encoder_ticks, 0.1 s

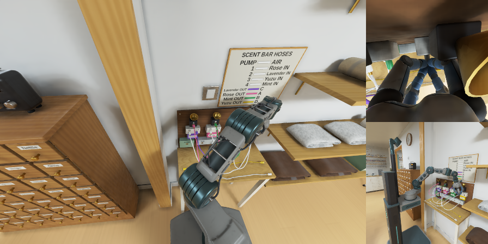R joints -28 85 41 65 -12 58 96, 546 -366 228, 25 -18 -95, -78 -62 -9, 4, tips 0 -12 156, 16 0 158, 0 11 158, -7 0 158. Torso joints 550. Base. Camera 23 154 810, 75 -8 -66, -11 -99 0
1735,3011,2510,2784,1911,2704,3143,4,0,-12,156,16,0,158,0,11,158,-7,0,158,550,0,0,2048

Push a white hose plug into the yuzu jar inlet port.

1734,3019,2507,2791,1902,2699,3140,0,0,16,136,-28,0,121,0,-35,118,36,0,117,550,0,0,2049
